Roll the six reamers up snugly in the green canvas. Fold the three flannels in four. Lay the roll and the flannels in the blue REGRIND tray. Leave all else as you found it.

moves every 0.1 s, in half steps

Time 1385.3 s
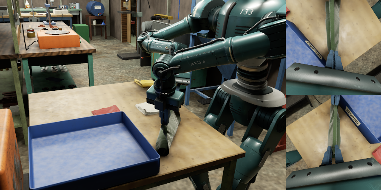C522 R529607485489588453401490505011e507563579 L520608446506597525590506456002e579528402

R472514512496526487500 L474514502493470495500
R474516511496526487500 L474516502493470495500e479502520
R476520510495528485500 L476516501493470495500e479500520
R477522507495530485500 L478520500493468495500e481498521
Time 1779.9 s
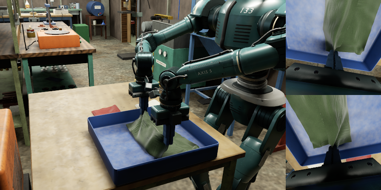C522 R502617485500600500408500461002e505562559 L523618428500600500592500539002e584534398

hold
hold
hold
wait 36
R503500501
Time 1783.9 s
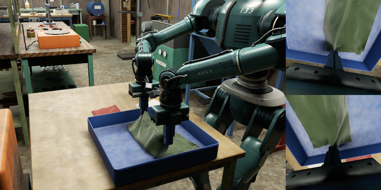C522 R502617485500600500408500461002e505562559 L523618428500600500592500539002e584534398

R505502502 L503502501
R509504504 L505504502
R512504505499498503500 L508506503501500502500
R513504507 L511506504
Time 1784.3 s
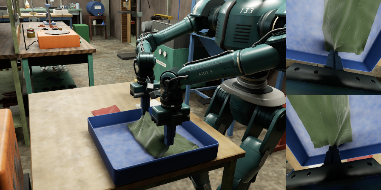C522 R503618486499600500408499461002e505562560 L524618428500600500592500539002e585534398

R513506507500500500500 L511506504
R512508505 L508506503
R512510505 L506508504
R509512504 L508510503
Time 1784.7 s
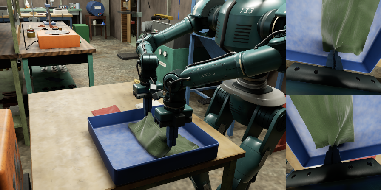C522 R506620487499600500408499461002e506564561 L526620429499600500592501539002e586535397

R509514504 L508510503
R508514503 L505510502
R508512503 L505512502
R508512503 L506512504
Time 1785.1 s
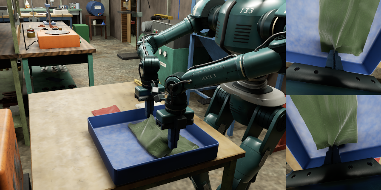C522 R507623488499600500408499461002e507565562 L527622430499600500592501539002e586536397

R506514504 L506514504
R506514504 L505514502
R504514503 L503514501
R504514503 L503514501
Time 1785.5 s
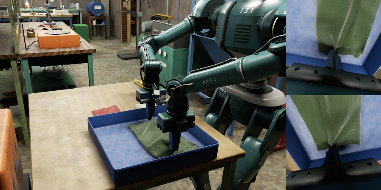C522 R509625488499600500408500461002e507567563 L528625430499600500592500539002e586537397

R504512503 L503516501
R503510501 L503512501
R503506501 L503506501
hold
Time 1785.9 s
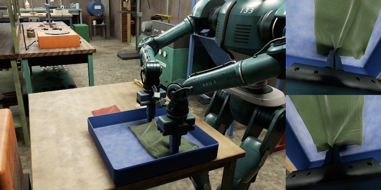C522 R509628488499600500408499461002e508567563 L529628430499600500592501539002e586539397

hold
hold
hold
hold
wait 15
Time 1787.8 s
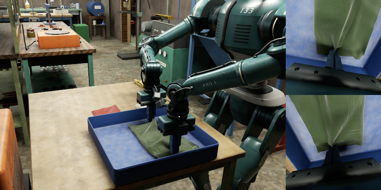C522 R509628488499600500408499461002e508567563 L529628430499600500592501539002e586539397

hold
hold
hold
hold
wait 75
